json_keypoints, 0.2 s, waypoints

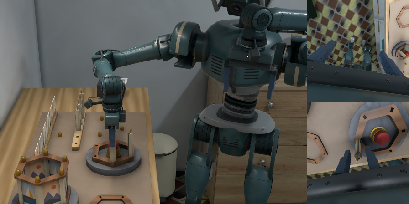R 419 -345 139, 0 -1 -100, -91 -42 0, 36. L 486 113 439, 0 0 -100, 0 -100 0, 110. Base. Camera 1663 298 934, -84 -33 -42, -38 93 2
{"right": {"points": [418.5, -344.1, 258.7, 444.3, -333.2, 138.7, 393.9, -356.7, 138.6]}, "left": {"points": [486.2, 113.0, 559.2, 486.4, 48.0, 439.2, 486.3, 178.0, 439.1]}, "base": [0.0, 0.0, 0.000]}

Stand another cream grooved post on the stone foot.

{"right": {"points": [418.4, -344.1, 265.7, 444.3, -333.1, 145.7, 393.9, -356.7, 145.6]}, "base": [0.1, 0.1, 0.000]}
